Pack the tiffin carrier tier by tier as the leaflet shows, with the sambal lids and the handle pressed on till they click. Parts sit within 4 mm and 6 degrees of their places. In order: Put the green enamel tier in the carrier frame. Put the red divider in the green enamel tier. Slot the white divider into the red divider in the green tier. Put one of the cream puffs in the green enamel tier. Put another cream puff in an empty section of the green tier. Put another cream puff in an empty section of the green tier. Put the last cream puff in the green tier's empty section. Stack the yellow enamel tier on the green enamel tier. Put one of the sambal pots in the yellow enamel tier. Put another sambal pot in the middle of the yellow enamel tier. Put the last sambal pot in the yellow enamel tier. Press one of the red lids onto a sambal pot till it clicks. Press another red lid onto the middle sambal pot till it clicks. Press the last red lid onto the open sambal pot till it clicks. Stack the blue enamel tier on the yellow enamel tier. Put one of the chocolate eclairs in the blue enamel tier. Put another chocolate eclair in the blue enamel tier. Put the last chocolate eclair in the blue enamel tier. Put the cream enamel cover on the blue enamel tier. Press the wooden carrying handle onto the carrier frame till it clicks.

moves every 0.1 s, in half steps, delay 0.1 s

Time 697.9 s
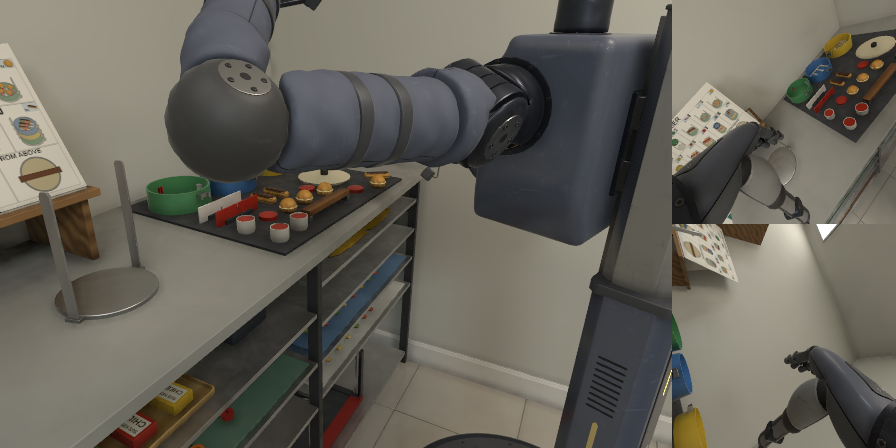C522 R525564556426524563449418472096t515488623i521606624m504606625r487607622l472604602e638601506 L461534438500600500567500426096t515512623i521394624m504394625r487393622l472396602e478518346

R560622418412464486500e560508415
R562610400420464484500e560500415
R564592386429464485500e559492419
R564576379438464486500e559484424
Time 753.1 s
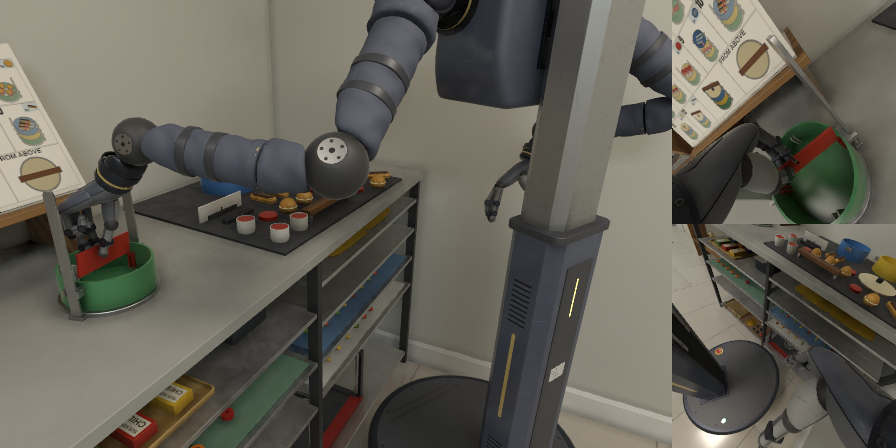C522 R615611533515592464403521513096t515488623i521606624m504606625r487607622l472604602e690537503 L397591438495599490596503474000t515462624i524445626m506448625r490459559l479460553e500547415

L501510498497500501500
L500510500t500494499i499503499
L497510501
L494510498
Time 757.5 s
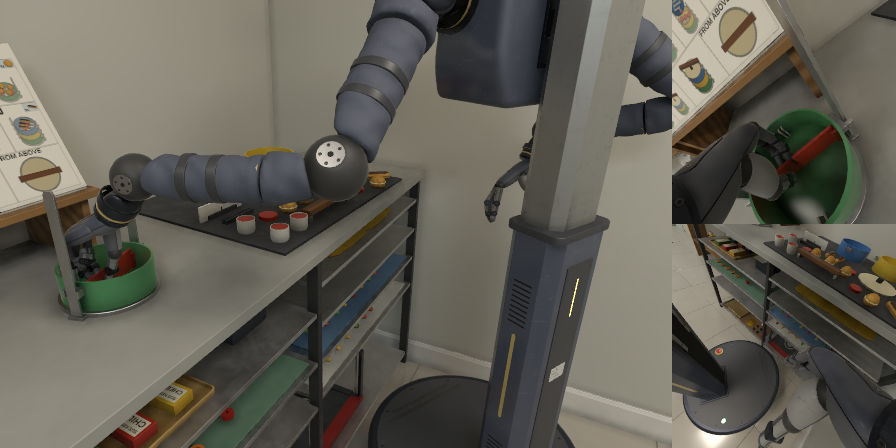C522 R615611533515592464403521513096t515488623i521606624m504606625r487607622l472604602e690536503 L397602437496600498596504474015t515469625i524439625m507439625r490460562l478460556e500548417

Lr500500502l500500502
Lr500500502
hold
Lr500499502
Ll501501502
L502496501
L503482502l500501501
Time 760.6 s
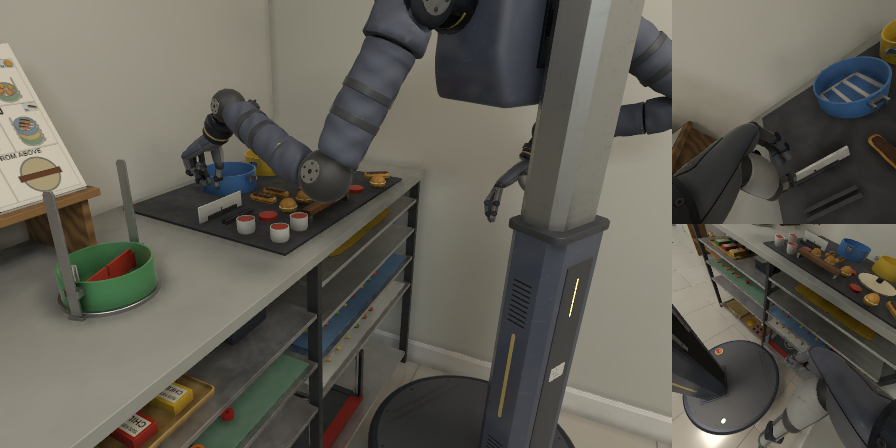C522 R615611533515592464403521513096t515488623i521606624m504606625r487607622l472604602e690536503 L425589528505599509587500451016t515468624i524438625m507437625r490460566l479461560e496562453

hold
L500502500
hold
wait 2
L499514497
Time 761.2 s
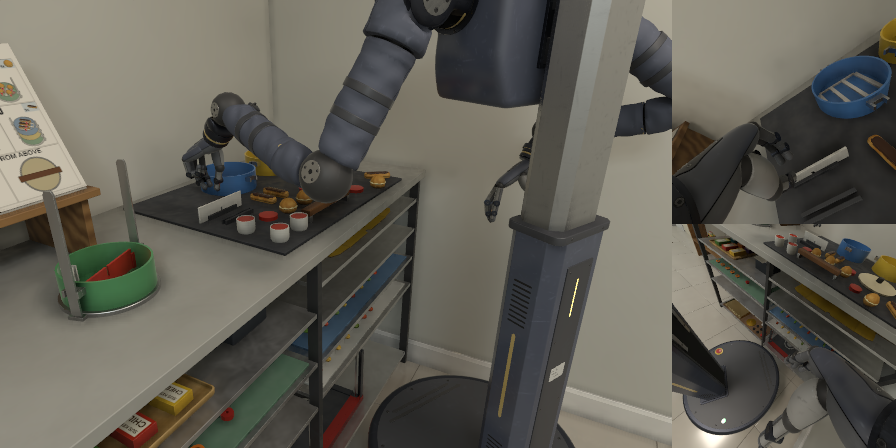C522 R615611533515592464403521513096t515488623i521606624m504606625r487607622l472604602e690537503 L425590528505599509587501451016t515468624i524438625m507437625r490460566l479461560e496562453

L500532496
L500548496499500497500
L499554497
L498546499500500500500
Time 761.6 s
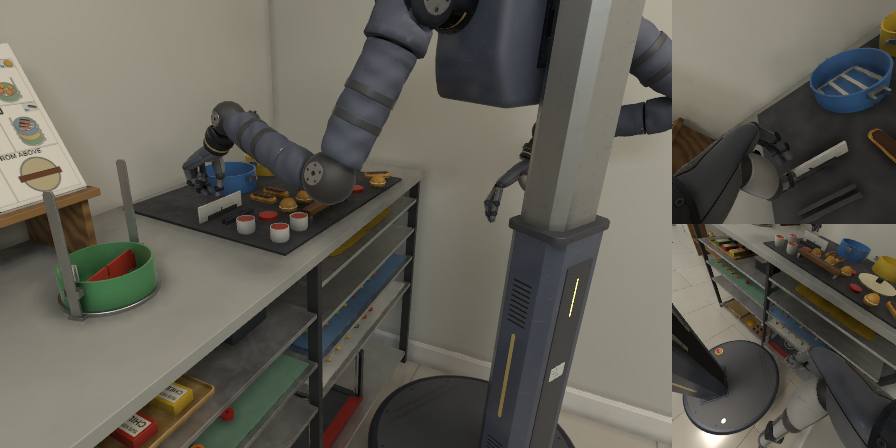C522 R615611533515592464403521513096t515488623i521606624m504606625r487607622l472604602e690537503 L425596527505599509587500451016t515468624i524438625m507437625r490460566l479461560e497563453

L500532500
L500516500
hold
hold
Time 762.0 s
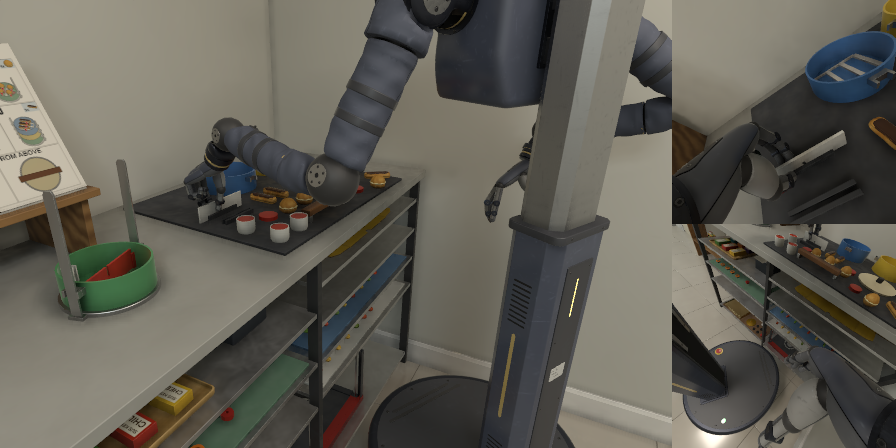C522 R615611533515592464403521513096t515488623i521606624m504606625r487607622l472604602e690536503 L425604527506599509587500451016t515468624i524438625m507437625r490460566l479461560e499563453

Lt500496500i500504500m499504500
hold
Lt500496500i500505500m500504500
Lt500496500i500505500m500504500
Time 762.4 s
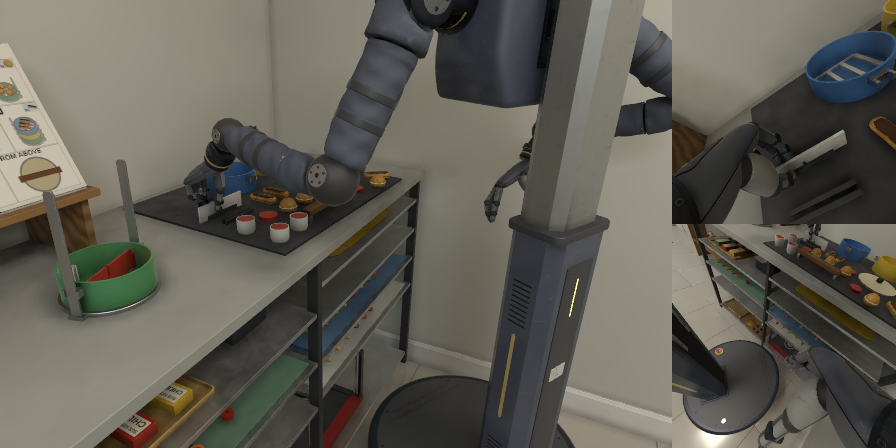C522 R615611533515592464403521513096t515488623i521606624m504606625r487607622l472604602e690536503 L425604527506599509587500451008t515465624i524442625m506441625r490460566l479461560e499564453

Lt500496500i500505500m500504500
Lt499496500i500505500m500504500
Li499505500m500504500
Lt500501500i499500500m500505500
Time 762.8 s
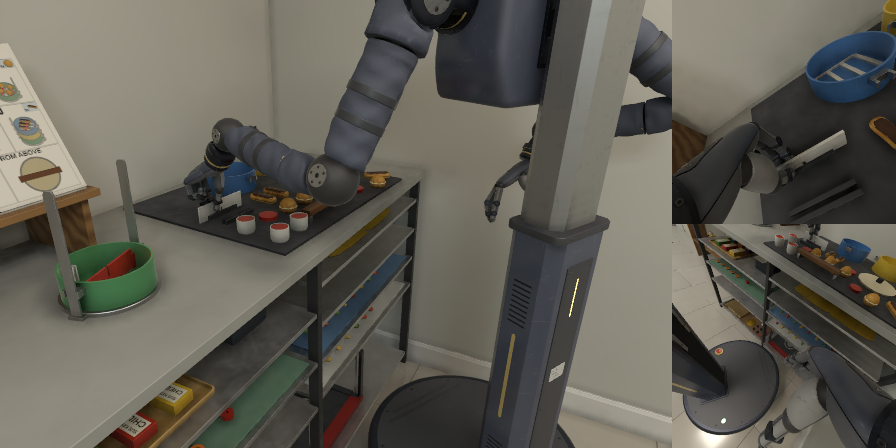C522 R615611533515592464403521513096t515488623i521606624m504606625r487607622l472604602e690536503 L425603527505599509587500451001t515462625i524446626m506446625r490460566l479461560e499564453

Lt501495498i499503498m500501499r500500499l500500499
Lt501492497r500500497l500500497
Lt501491498i500503499m500501499
L500492500t500493498r500500497l501500497
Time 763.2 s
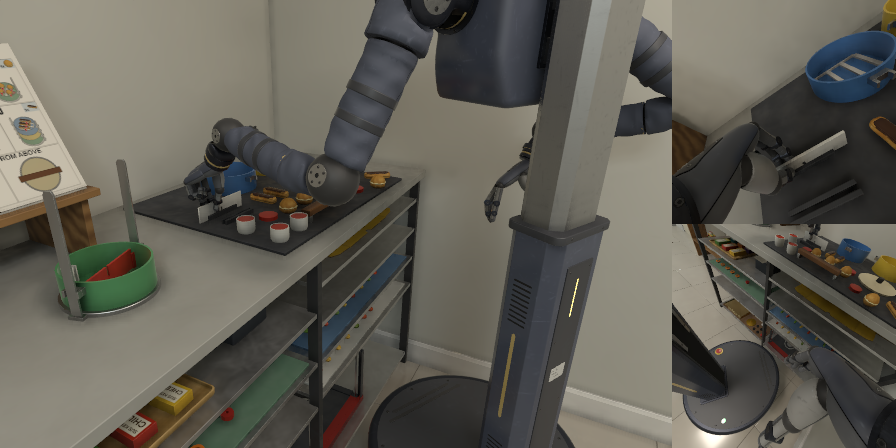C522 R615611533515592464403521513096t515488623i521606624m504606625r487607622l472604602e690537503 L425604527506599509587500451001t515461624i524446625m506445625r490460564l479461557e499564453

L500482500i499504499m500503499r500500497
L500476500r500500497l500499498
L500474500
L500464500
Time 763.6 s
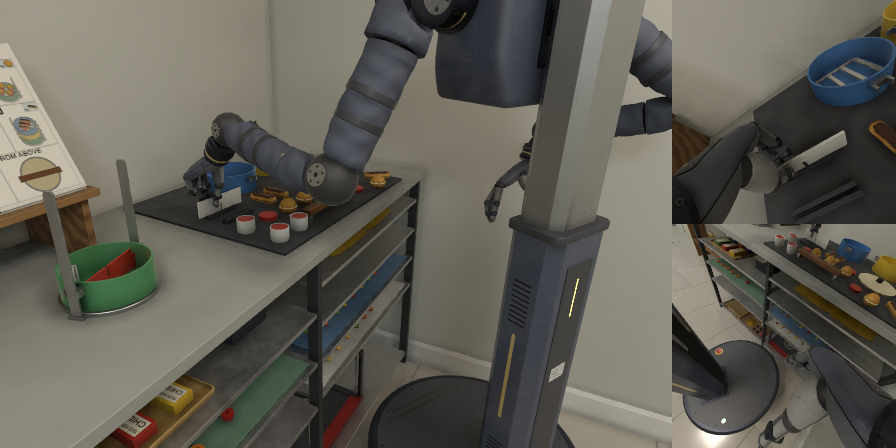C522 R615611533515592464403521513096t515488623i521606624m504606625r487607622l472604602e690537503 L425600527505599509587500451000t515461624i524446626m507446625r490460561l479460555e498563453

L500454500r500499499l500499499
L500456500
L500468500
L500482500
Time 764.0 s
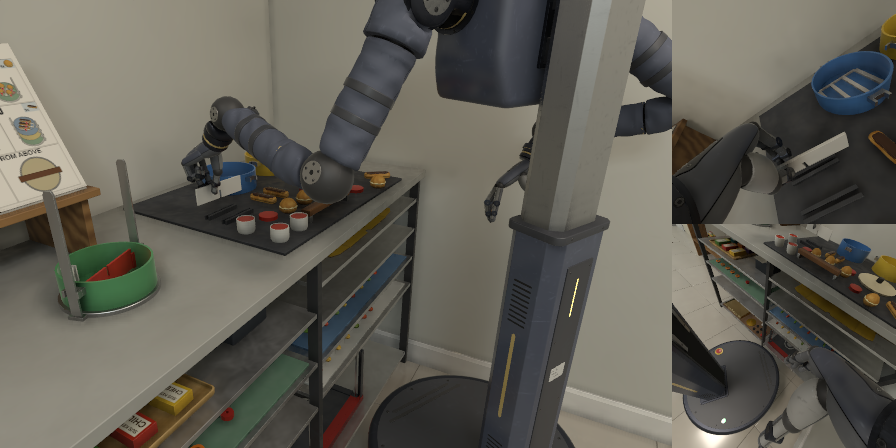C522 R615611533515592464403521513096t515488623i521606624m504606625r487607622l472604602e690537503 L425591527505599509587500451000t515461624i524447626m507446625r490459560l478459554e496562453

hold
L500500500
hold
L500498500
L499486494500496500500
L496470483500490500500
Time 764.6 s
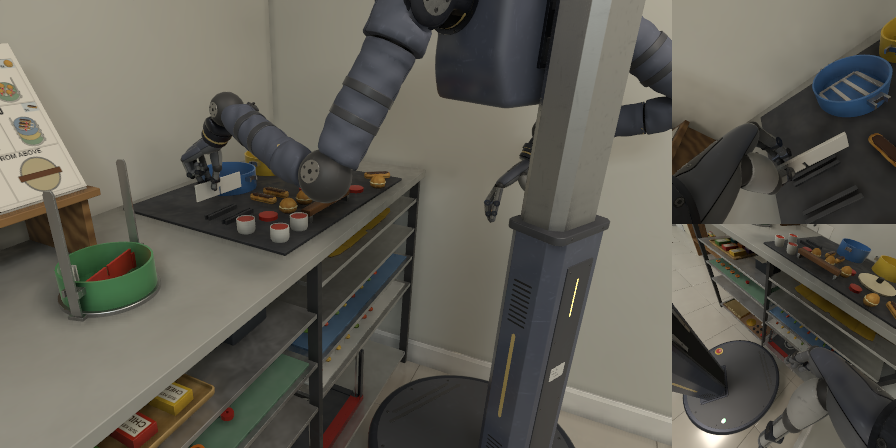C522 R615611533515592464403521513096t515488623i521606624m504606625r487607622l472604602e690537503 L425590527506599509587500451000t515461624i524447626m507446625r490459560l478459554e495562453

L492458468500480500500
L491454456500472500500
L489452447499466502500
L488454442499462502500
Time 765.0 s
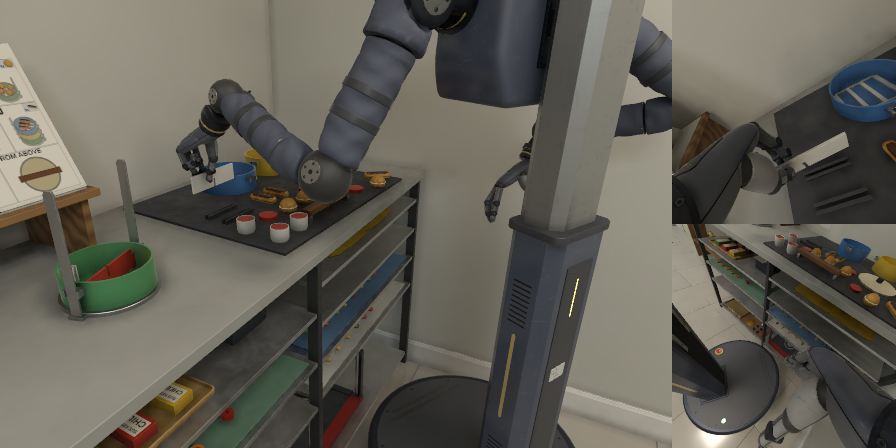C522 R615611533515592464403521513096t515488623i521606624m504606625r487607622l472604602e690537503 L423581520504599510594500466000t515461624i524447626m507446625r490459560l478459554e496562451

L487456439499462502500
L485458438498462499500
L485460438498460499500
L486460441497460501500
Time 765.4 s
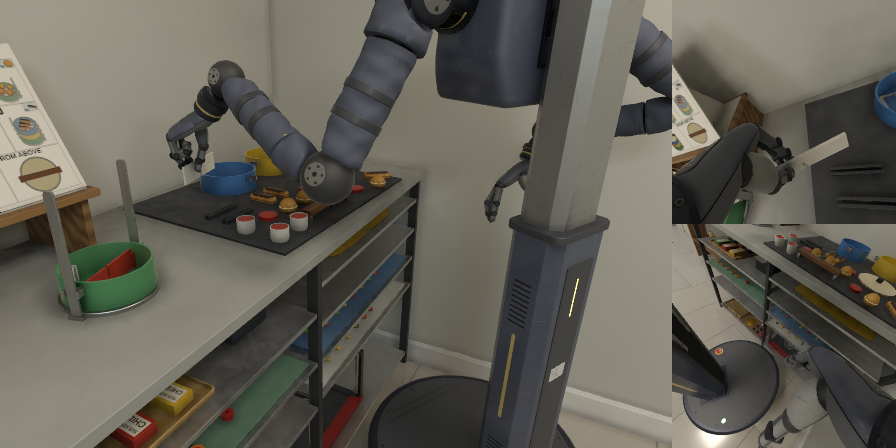C522 R615611533515592464403521513096t515488623i521606624m504606625r487607622l472604602e690537503 L420571506500599510600501494000t515461624i524447626m507446625r490459560l478459554e496562451

L486460441497462501500t501494498m499504498r500499499
L484460440497462501500
L486462441499460502500
L486462441497460501500
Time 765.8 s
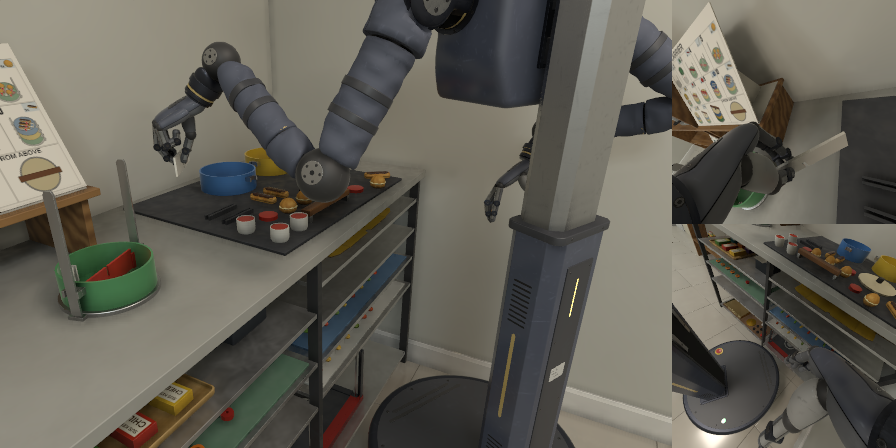C522 R615611533515592464403521513096t515488623i521606624m504606625r487607622l472604602e690537503 L417563493497600509597501523000t515462624i524447626m506446625r490458559l478459554e493561452

L486462441498460499500
L486462441498462499500
L485462438497462501500
L485462438497462501500
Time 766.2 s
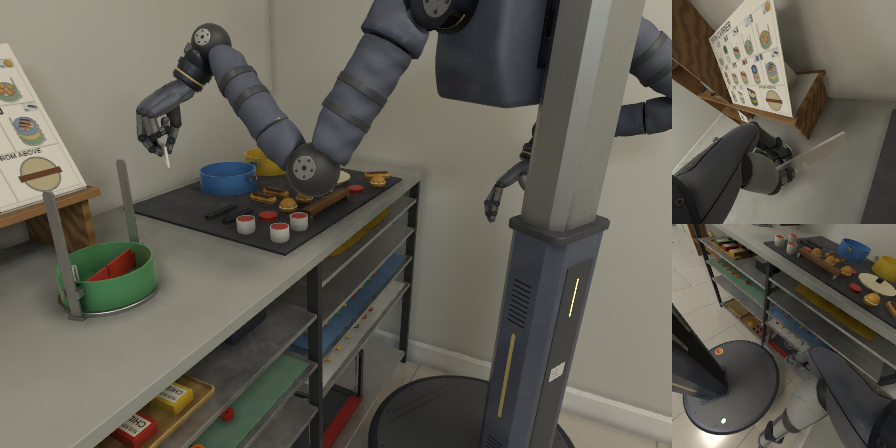C522 R615611533515592464403521513096t515488623i521606624m504606625r487607622l472604602e690536503 L414555481494600507587502550000t515462624i524447626m506446625r490458559l478459554e488558453

L484462440499460502500e476490534
L485462443497460501500e482498576
L486468444498462499500e483494585
L486472444498462499500e479484565
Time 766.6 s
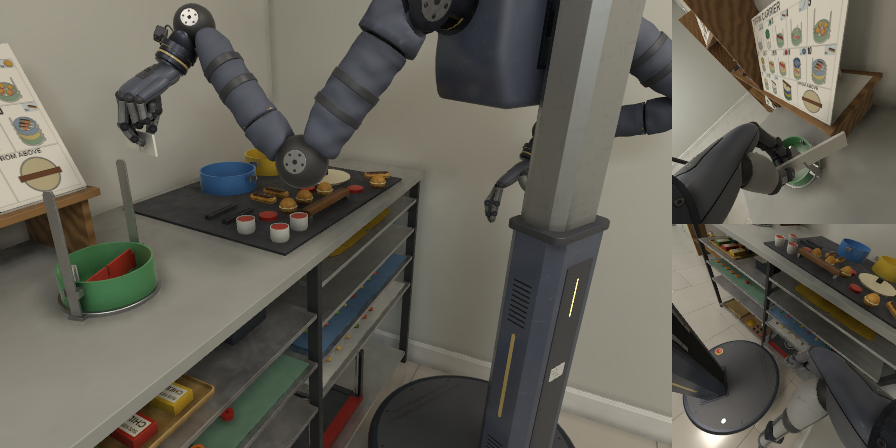C522 R615611533515592464403521513096t515488623i521606624m504606625r487607622l472604602e690537503 L411547467492600504568502573000t515462624i524447626m506446625r490458559l478459554e484556465

L486478441496462500500e477480542
L485484438496460500500e477480532
L485496438497460501500e482480536
L486510441498462499500e486482543
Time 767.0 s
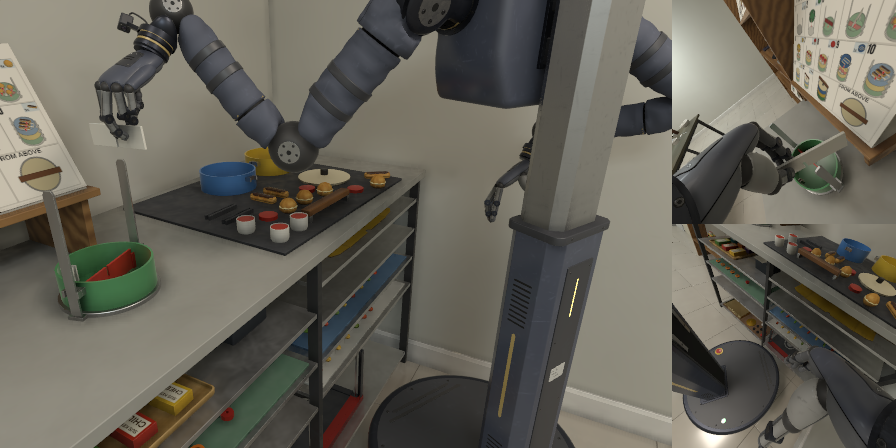C522 R615611533515592464403521513096t515488623i521606624m504606625r487607622l472604602e690537503 L407543454492600501544503590000t515462624i524447626m506446625r490458559l478459554e479552473

L486534444498462499500e496486550
L487560446497464501500e505490555
L490588460497474501500e517500554
L494606477497484501500e529514533
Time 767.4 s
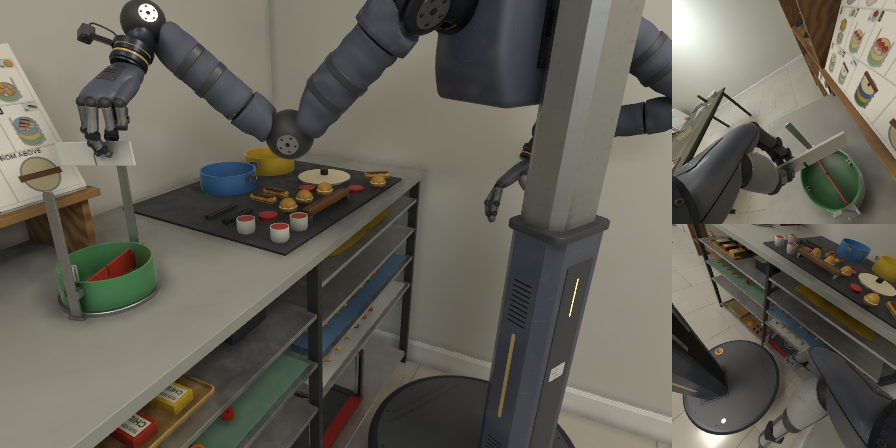C522 R615611533515592464403521513096t515488623i521606624m504606625r487607622l472604602e690537503 L405552442492600499519503598000t515462624i524447626m506446625r490458559l478459554e479549484

L498612489497492501500
L499612494
L500602500
L502584501
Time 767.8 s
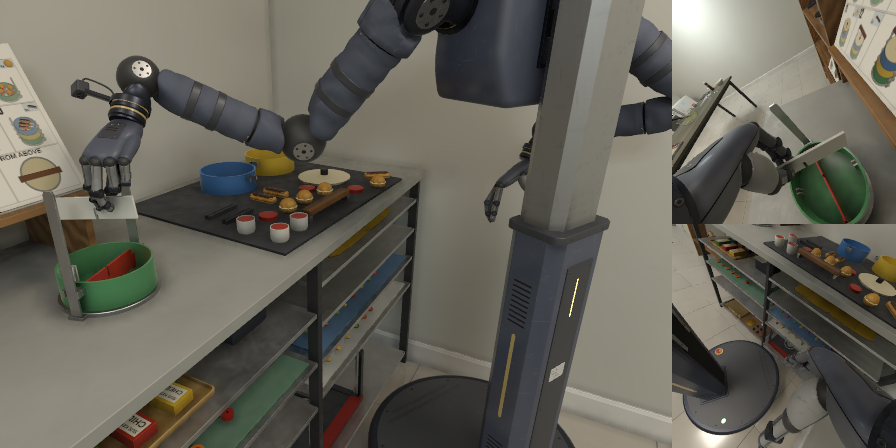C522 R615611533515592464403521513096t515488623i521606624m504606625r487607622l472604602e690536503 L404575440493600497514504599000t515462624i524447626m506446625r490458559l478459554e486555485

L502560501
L500538500
L500520500
hold
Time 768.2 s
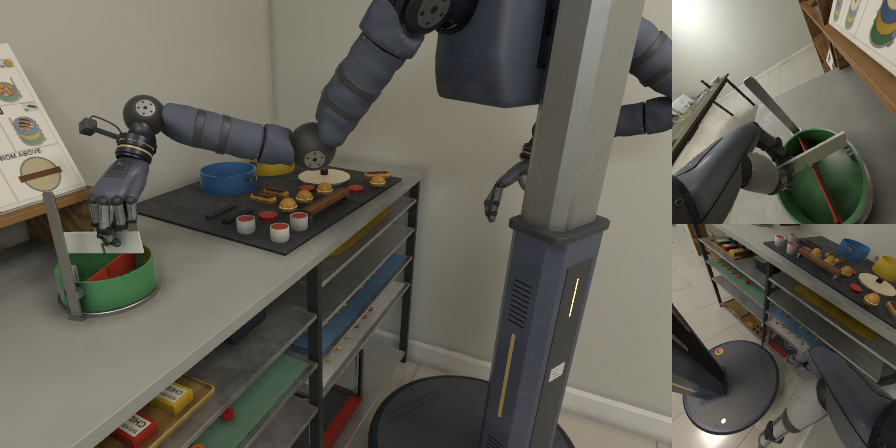C522 R615611533515592464403521513096t515488623i521606624m504606625r487607622l472604602e690536503 L404587440493600497514504599000t515462624i524447626m506446625r490458559l478459554e489557484

hold
hold
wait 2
L502500501500502500500t500494498i499503499m500503498
L503502502
